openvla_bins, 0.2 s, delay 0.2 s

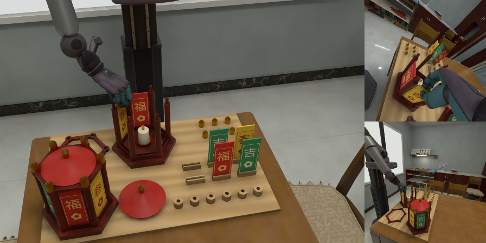R -205 -62 1265, 1 75 66, 97 16 -20, 0, tips 17 43 121, 22 58 123, 4 57 121, -10 40 66, -21 39 60. Base. Camera 1756, 0 -76 -65

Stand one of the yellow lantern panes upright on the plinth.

129 128 128 128 128 128 0 128 128 128 128 128 128 128 128 128 128 128 128 128 128 128 128 128 128
